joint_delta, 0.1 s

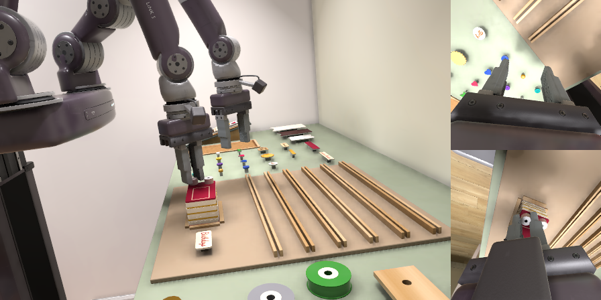R joints -10 6 62 98 -1 13 -110, 334 -144 81, 0 0 -100, 86 51 0, 17. L joints -22 55 -10 109 0 26 151, 446 30 104, 0 0 -100, -78 -62 0, 57. Torso joints 752. Base. Camera 369 -836 292, 5 97 -23, 99 -9 -12

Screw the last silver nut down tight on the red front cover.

R501500500502508495746483 B500500500
